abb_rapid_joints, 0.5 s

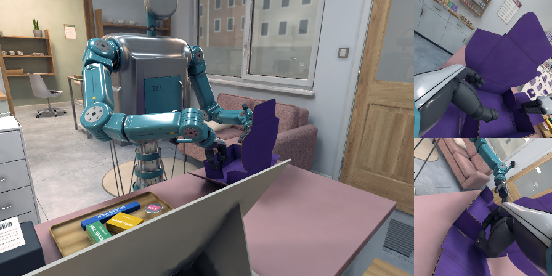R joints 51 28 -46 80 83 -69 -72, 521 -94 854, 19 15 -97, -14 98 12, 0, tips 18 38 106, 20 52 108, 6 44 64. L joints 11 20 -11 100 69 -40 39, 511 106 888, 12 -96 -25, -97 -16 18, 70, tips 15 -4 124, 21 -90 125, 4 -89 125. Torso joints 306. Base. Camera 1011 -741 1223, -62 72 -31, 76 65 2
T_ROB_R: MoveAbsJ [50.8,27.6,-46.3,80.5,83.4,-68.6,-72.1], vmax, fine, tool0;
T_ROB_R: g_MoveTo 0.0;
T_ROB_R: Set_thumb [17.6,38.0,105.5];
T_ROB_R: Set_index [19.9,51.8,107.6];
T_ROB_R: Set_middle [6.3,44.4,63.5];
T_ROB_L: MoveAbsJ [10.9,19.9,-11.3,100.2,68.6,-40.4,39.0], vmax, fine, tool0;
T_ROB_L: g_MoveTo 70.3;
T_ROB_L: Set_thumb [15.1,-4.2,124.0];
T_ROB_L: Set_index [20.7,-89.5,125.1];
T_ROB_L: Set_middle [4.1,-89.4,125.3];
Set_torso [306.5];
Set_base [0.0,0.0,0.0];

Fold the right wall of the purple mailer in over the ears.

T_ROB_R: MoveAbsJ [57.6,19.8,-47.8,60.6,88.2,-77.3,-75.0], vmax, fine, tool0;
T_ROB_R: Set_thumb [18.9,49.4,99.3];
T_ROB_R: Set_index [21.2,40.8,100.6];
T_ROB_R: Set_middle [6.3,44.5,63.2];
T_ROB_L: MoveAbsJ [11.0,19.9,-11.3,99.8,68.7,-40.9,39.6], vmax, fine, tool0;
T_ROB_L: g_MoveTo 70.4;
T_ROB_L: Set_thumb [15.0,-4.5,124.1];
T_ROB_L: Set_index [20.7,-89.6,125.1];
T_ROB_L: Set_middle [1.2,-90.4,125.3];
Set_base [-0.1,0.0,0.0];
